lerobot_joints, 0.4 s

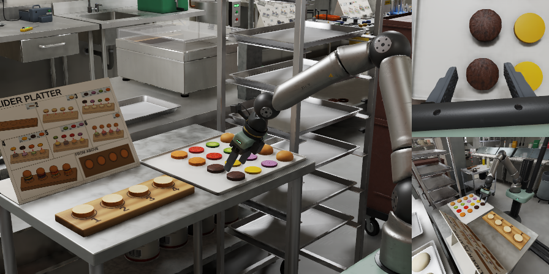R joints 45 35 55 108 128 -29 30, 627 -19 53, 47 6 -88, 14 -99 0, 66. Torso joints 459. Camera -555 1243 725, 68 -66 -32, -69 -72 0
{"j1.pos": 45.4, "j2.pos": 35.2, "j3.pos": 54.7, "j4.pos": 107.7, "j5.pos": 128.2, "j6.pos": -29.3, "j7.pos": 30.1, "grip.pos": 60, "t1.pos": 459.3}

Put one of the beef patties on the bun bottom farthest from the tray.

{"j1.pos": 42.6, "j2.pos": 36.6, "j3.pos": 50.5, "j4.pos": 108.6, "j5.pos": 124.6, "j6.pos": -26.1, "j7.pos": 33.4, "grip.pos": 60, "t1.pos": 459.3}
